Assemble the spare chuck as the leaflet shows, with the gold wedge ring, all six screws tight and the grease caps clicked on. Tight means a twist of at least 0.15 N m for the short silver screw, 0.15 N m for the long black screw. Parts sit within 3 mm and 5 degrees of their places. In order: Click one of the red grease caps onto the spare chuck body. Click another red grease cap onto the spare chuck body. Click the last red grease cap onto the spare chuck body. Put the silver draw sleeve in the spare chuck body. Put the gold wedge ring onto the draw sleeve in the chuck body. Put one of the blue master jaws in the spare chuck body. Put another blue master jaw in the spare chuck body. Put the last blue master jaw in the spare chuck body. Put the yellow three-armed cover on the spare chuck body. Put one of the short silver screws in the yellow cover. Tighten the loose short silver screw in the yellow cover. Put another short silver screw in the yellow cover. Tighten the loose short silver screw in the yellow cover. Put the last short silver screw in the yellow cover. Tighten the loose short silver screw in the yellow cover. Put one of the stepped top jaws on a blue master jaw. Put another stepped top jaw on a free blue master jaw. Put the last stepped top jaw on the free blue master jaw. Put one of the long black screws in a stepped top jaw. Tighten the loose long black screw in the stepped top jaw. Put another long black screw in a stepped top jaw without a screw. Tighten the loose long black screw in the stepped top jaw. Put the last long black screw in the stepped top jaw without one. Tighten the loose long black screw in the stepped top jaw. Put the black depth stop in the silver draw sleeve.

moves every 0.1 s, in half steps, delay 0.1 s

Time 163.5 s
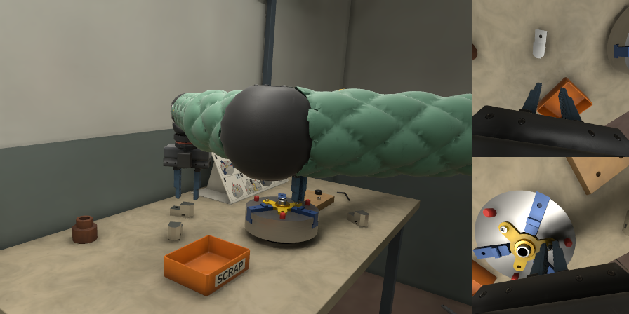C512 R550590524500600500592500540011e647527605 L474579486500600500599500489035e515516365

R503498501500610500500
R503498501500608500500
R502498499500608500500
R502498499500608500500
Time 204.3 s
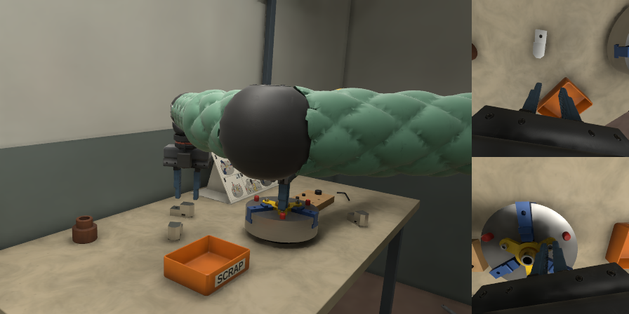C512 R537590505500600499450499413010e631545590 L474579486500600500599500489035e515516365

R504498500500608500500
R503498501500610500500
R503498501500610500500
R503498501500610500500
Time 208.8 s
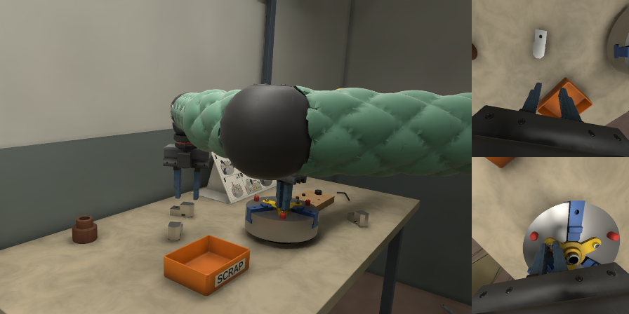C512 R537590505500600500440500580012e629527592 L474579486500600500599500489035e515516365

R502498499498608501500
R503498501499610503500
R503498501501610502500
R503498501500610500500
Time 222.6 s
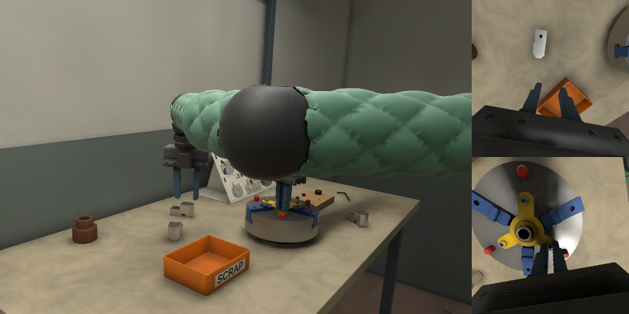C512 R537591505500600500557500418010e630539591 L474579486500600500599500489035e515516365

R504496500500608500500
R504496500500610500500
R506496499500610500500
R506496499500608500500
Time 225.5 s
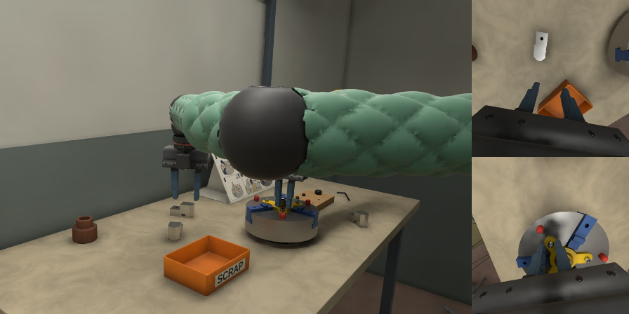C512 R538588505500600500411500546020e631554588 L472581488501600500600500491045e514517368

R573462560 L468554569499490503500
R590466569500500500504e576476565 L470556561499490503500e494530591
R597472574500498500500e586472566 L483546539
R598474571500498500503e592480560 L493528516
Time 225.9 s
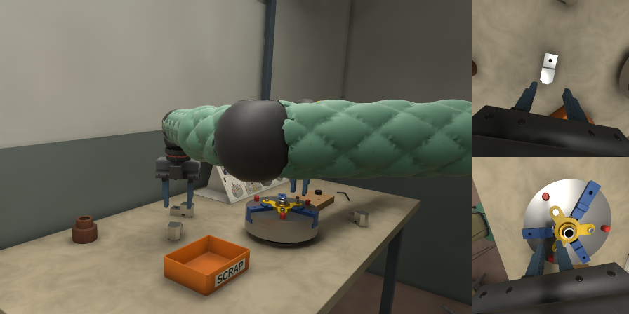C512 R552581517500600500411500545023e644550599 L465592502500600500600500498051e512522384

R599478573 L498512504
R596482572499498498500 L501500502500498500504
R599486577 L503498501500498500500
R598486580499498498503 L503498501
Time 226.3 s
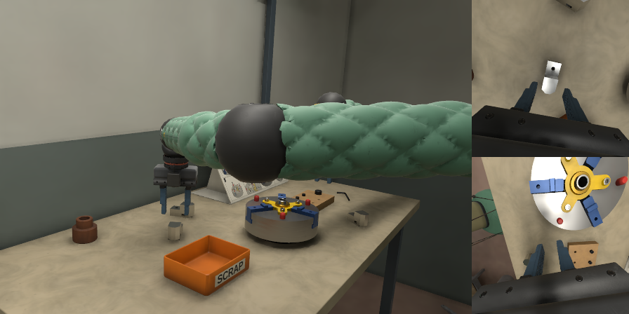C512 R572576533499600500410499544026e667546612 L464596504500600500600500499051e512523387

R597490578
R595494575502498499500
R593502571
R584510563
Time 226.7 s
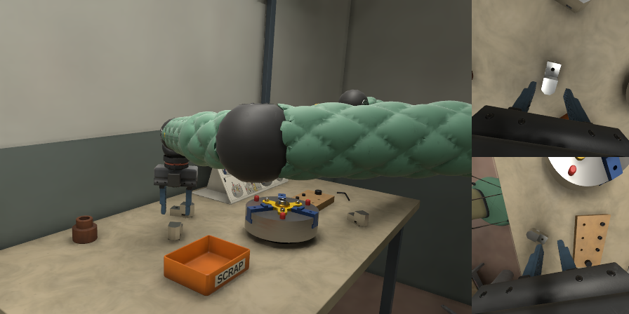C512 R593574550499600500410499543029e694544621 L464597504500600500600500499055e512523387

R556516542 L502496499500500500503
R529518523499498498504
R511514507
R503504501500500500500 L499500498500500500494
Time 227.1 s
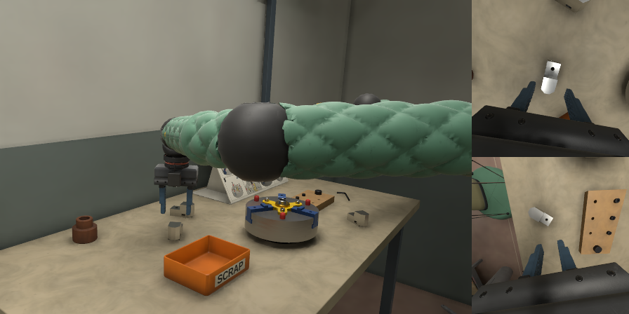C512 R605578560500600500409500542029e712544624 L464596504500600500600500499058e512523387

R502498499500500500497
L503496498
hold
hold
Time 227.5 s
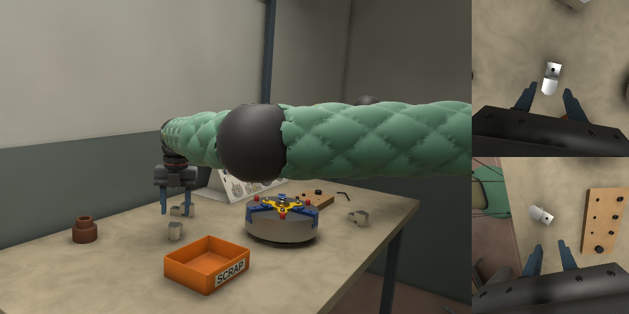C512 R606579560500600499409500542030e713544624 L464597504500600500600500499052e512524387

R501496497
hold
hold
hold
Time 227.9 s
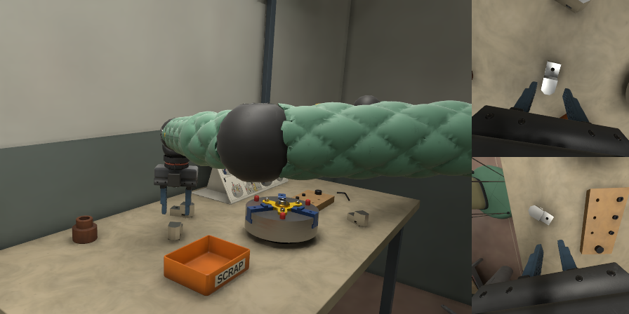C512 R606579560500600500409500542030e713544624 L464597504500600500600500499052e512524387

hold
hold
hold
L501496497
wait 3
L502514499500502500500
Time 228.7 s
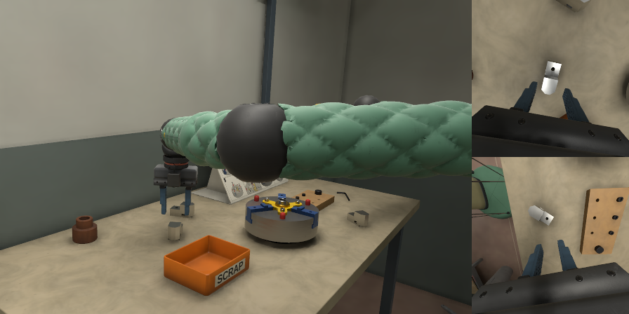C512 R606579560500600500409500542030e713544624 L464597504500600500600500499052e512523387

L502532499
R502498499 L501546497
L501546497
L502536499
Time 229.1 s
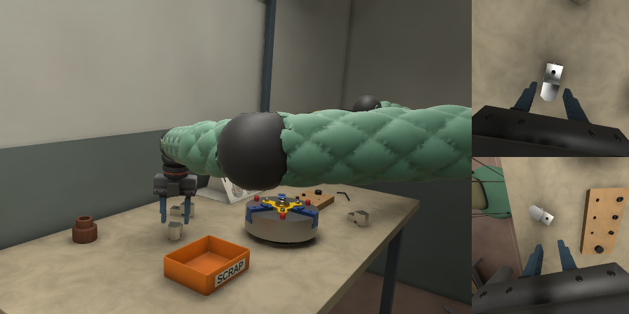C512 R606579560500600500409500542030e713544624 L464604504500600500600500498052e512527388

L502520499
L502506499
hold
hold
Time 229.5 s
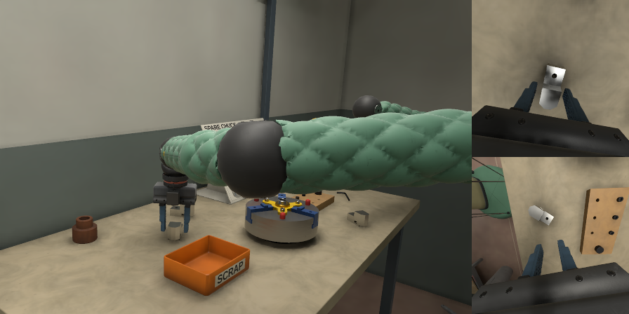C512 R606579560500600500409500542030e713544624 L464609504500600500600500498052e513530388

L502496499500500500460
L502496499500500500460
L502496499500500500460
L502496499500500500461
hold
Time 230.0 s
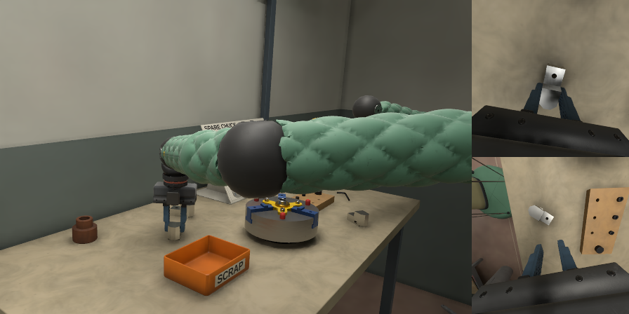C512 R606579560500600500409500542030e713544624 L464609504500600500600500498032e513530388

hold
L502490499
L502480499
L502462499e498488517
Re493496499 L503442498e495478512
L502436499e500482512
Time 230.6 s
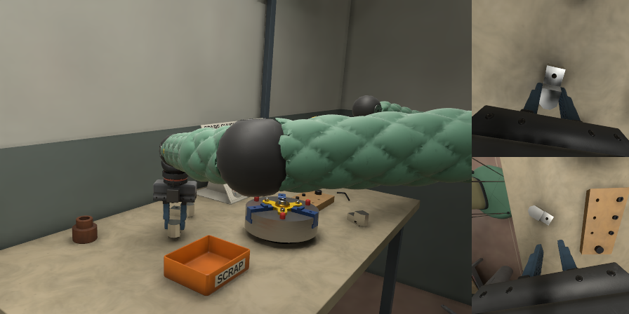C512 R605579560500600500409500542030e713544624 L464606504500600500600500498032e512528388

L502450499e501492513
L502470499e499496519
hold
L500492500
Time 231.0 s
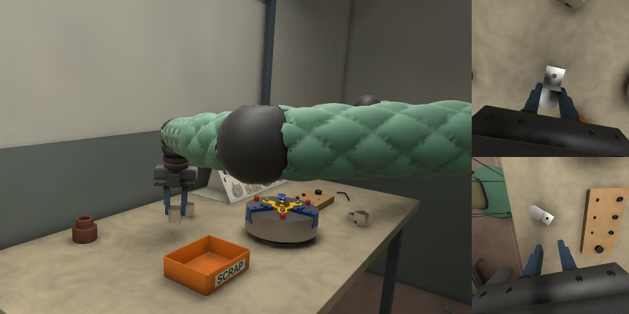C512 R606579560500600500409500542030e713543624 L464597504500600500600500498032e512524387

hold
hold
L512480500
L525464507
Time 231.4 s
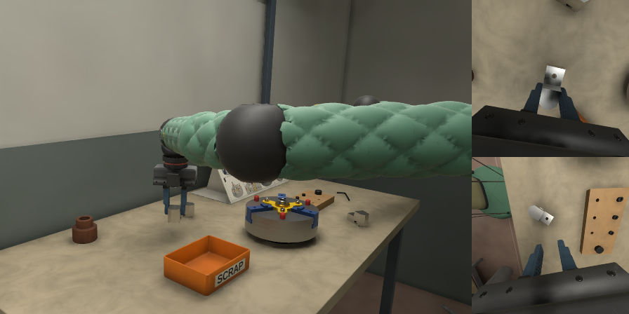C512 R606579560500600500409500542030e713543624 L464596504500600500600500498032e512524387

L552452519501502502500
L583450529500504500500
L603454536500504500500e498486529
L611460541502504499500e498486533
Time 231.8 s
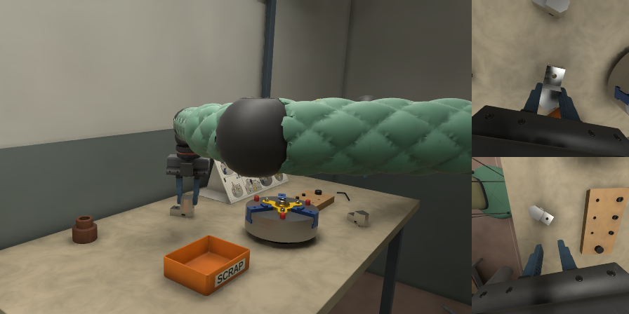C512 R606579560500600500409500542030e713543624 L474589508499600500600501497032e512521386

L618466541502504499500e498490538
L615468540500504500500e500498544
L619470543500504500500e499496551
L616474542499504498500e501496555
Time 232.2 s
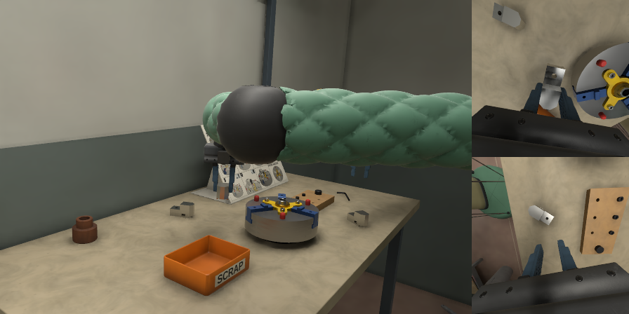C512 R606579560500600499409500542030e713543624 L499582517499600500600501494032e512517390

L618478541e501502559
L620482542502504499500e503498563
L614490539502504499500
L602498534500504500500
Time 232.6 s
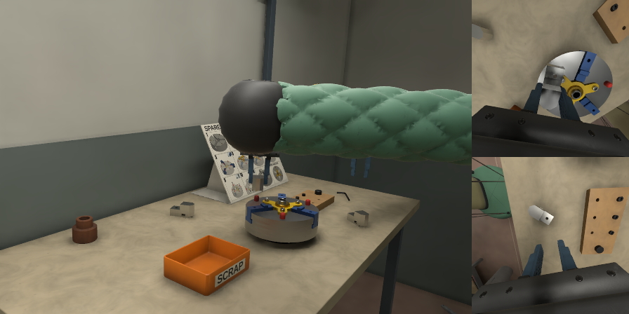C512 R606579560500600499409500542030e713543624 L524578526500600500600500492032e512515400

L571508524
L536516511
L513510502
L502500496
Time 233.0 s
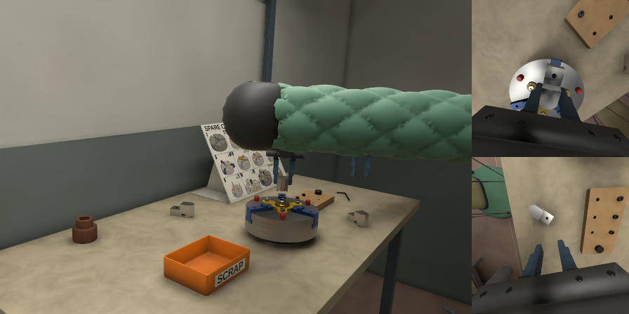C512 R606579561500600499409500542030e713543624 L540580532499600500599501490032e513517409

hold
hold
L502504499500502500500
L502514499
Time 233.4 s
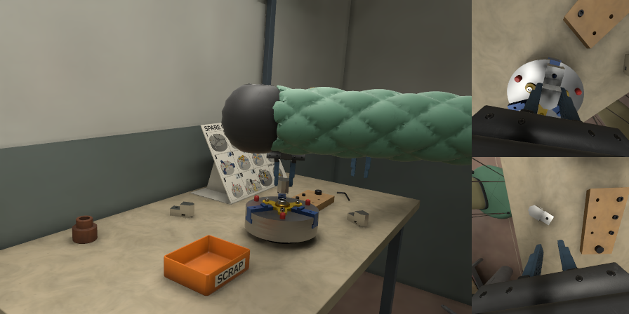C512 R606579560500600500409500542030e713543624 L540581532500600500599500490032e513517409

L502518499
L501516497
L501512497e501508511
L501510497
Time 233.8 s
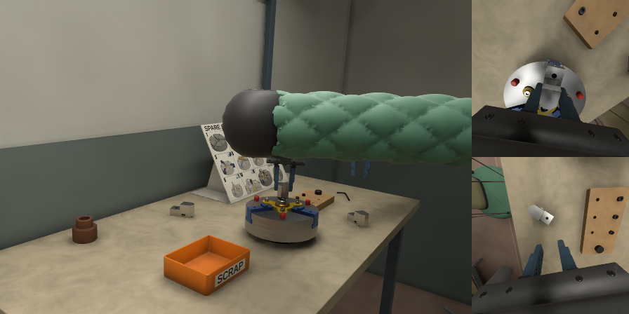C512 R606579560500600499409500542030e713543624 L540586533500600500599500489032e513520409

L501502497
hold
hold
hold
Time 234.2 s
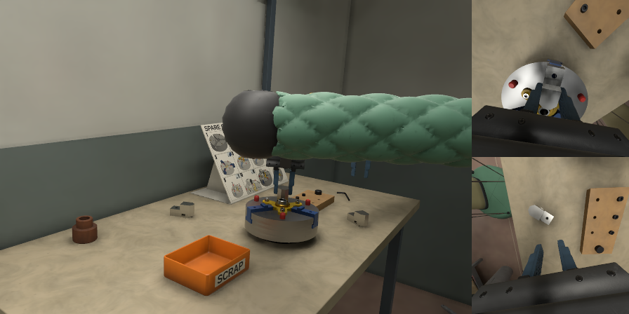C512 R606579560500600499409500542030e713543624 L540588533500600500599500489032e513520410

hold
hold
L500496496
hold
hold
L500498496500500500515
L500498496500500500514
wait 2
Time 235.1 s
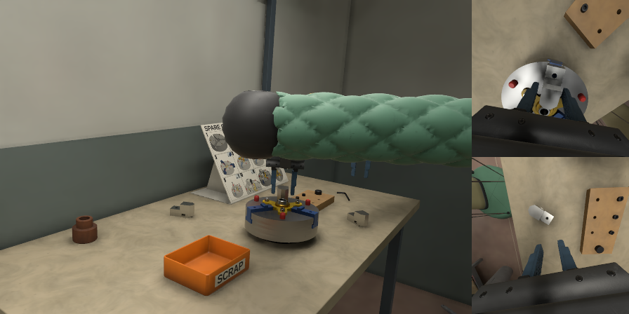C512 R606579560500600499409500542030e713543624 L540588532500600500599500489047e513520409

hold
hold
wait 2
L501480497
L499464498
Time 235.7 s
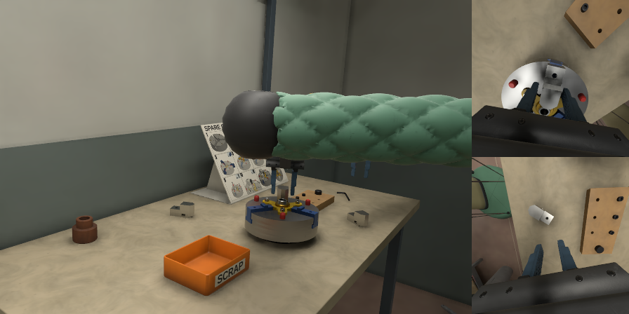C512 R606579560500600499409500542030e713543624 L540588532500600500599500489046e513520409

L495454499500496500500
L484454500500490500504
L453466506500474500500e501490511
L420480513500456500500e501496511
